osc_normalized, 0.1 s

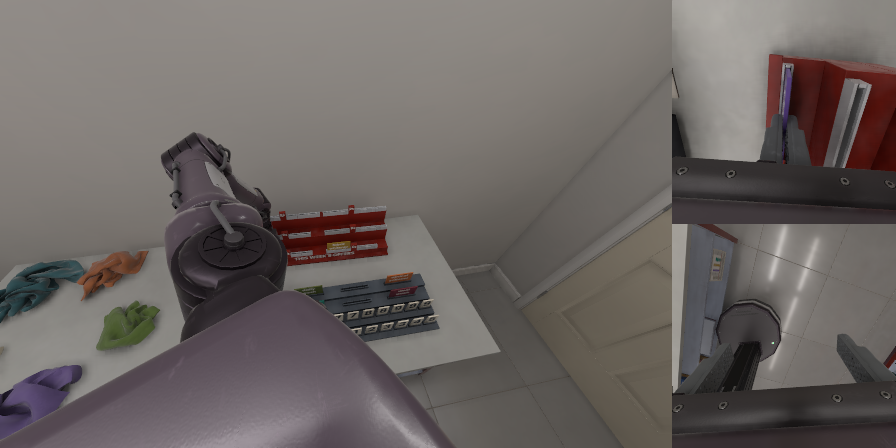R 398 -319 444, 0 0 -100, 0 -100 0, 110. L 173 683 94, 0 0 -100, 43 90 0, 3. Base. Head 57 46. Camera 97 69 840, 37 58 -73, 84 -55 0

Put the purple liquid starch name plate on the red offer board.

[0.000, 0.000, 0.000, 0.000, 0.000, 0.000, -1.00, 0.001, 0.006, -0.003, 0.000, 0.000, 0.000, 1.00, 0.000, 0.000, 0.000, 0.000, 0.000]
